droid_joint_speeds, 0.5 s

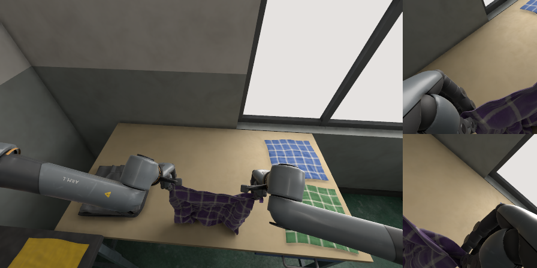R joints 27 66 -63 135 24 -75 79, 448 -152 1030, -18 -1 -98, 98 0 -18, 0, tips 17 41 122, 24 56 124, 6 58 125, -13 51 121. L joints 72 75 -111 135 24 -53 106, 448 141 1030, -18 -9 -98, -98 1 18, 0, tips 15 -46 121, 24 -57 124, 6 -56 123, -13 -51 121. Torso joints 854. Base. Head 5 45. Camera 154 7 1611, 69 6 -72, 9 -100 0

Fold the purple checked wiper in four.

[0.09, -0.13, -0.07, -0.29, 0.02, 0.13, -0.06, 1.00, 0.000, 0.000, 0.000, 0.000, 0.000, 0.000, 0.000, 0.000, 0.000, 0.000, 0.000, 0.000, 0.00, -0.18, -0.02, -0.29, 0.03, 0.14, 0.00, 1.00, 0.000, 0.000, 0.000, 0.000, 0.000, 0.000, 0.000, 0.000, 0.000, 0.000, 0.000, 0.000, 0.000, 0.000, 0.000, 0.000, 0.00, 0.00]
